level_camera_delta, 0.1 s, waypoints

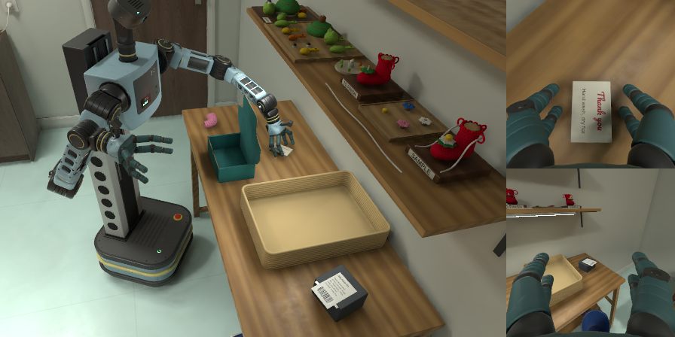R -215 664 804, 94 7 -33, -33 1 -94, 112, tips 19 -66 131, 19 66 131, -19 66 131, -19 -66 131. L 211 1047 1397, 43 87 -26, -52 0 -86, 88, tips 19 52 131, 19 -52 131, -19 -51 131, -19 52 131. Base. Camera 1070, 4 64 76, 100 -7 0

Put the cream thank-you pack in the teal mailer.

R500500500500500500500 L500500500500500500498t500497500i500503500m500503500r500497500 B500500500
